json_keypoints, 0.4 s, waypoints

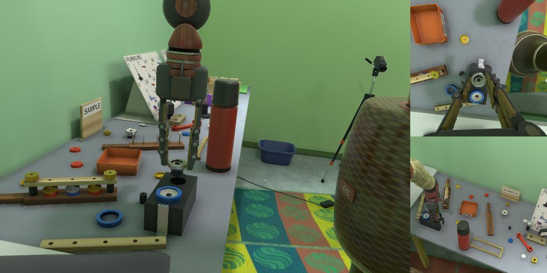R 563 3 109, 0 0 -100, -100 1 0, 38. Camera 542 586 350, -5 -95 -32, -100 2 8
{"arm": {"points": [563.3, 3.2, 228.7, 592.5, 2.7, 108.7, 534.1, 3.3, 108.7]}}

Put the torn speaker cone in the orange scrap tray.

{"arm": {"points": [676.3, -116.3, 247.9, 704.3, -116.6, 127.9, 648.3, -116.0, 127.9]}}
